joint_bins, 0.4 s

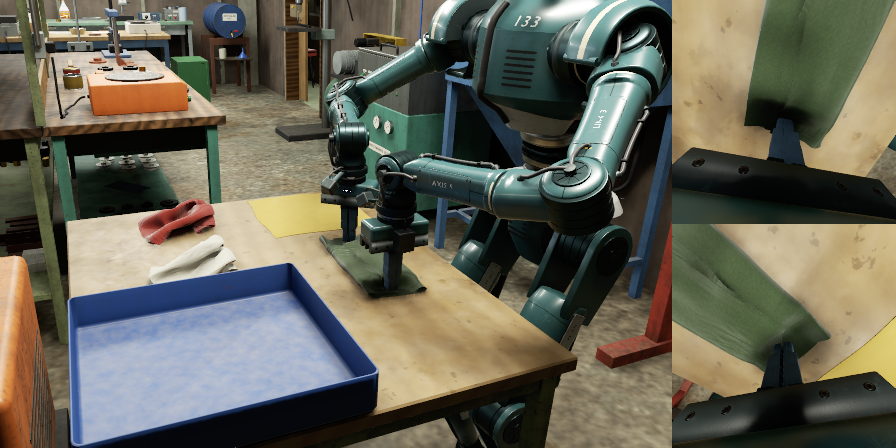R joints 51 35 -78 109 57 -89 20, 373 -114 22, -1 0 -100, 77 -64 0, 2. L joints 55 33 -82 105 59 -86 -20, 390 106 19, 1 0 -100, -100 1 -1, 0. Torso joints 434. Base. Camera 873 958 518, -37 -85 -37, -92 40 2

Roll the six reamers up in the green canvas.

128 128 128 128 128 128 128 0 128 128 128 127 127 129 128 0 128 128 128 128
